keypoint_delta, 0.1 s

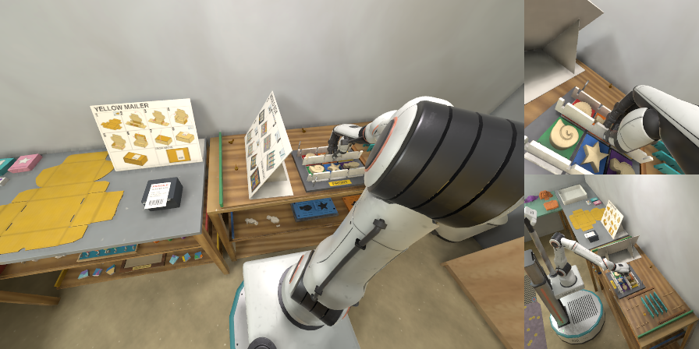R 327 548 585, -2 99 10, -16 -10 98, 0, tips 20 56 176, 32 77 178, 7 77 178, -15 61 79, -31 59 72. Base. Camera 652, 0 76 64, 100 0 0

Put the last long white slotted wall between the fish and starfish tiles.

R500509502500501499500501499t505535484i497481492m501484491r500500500l501500500
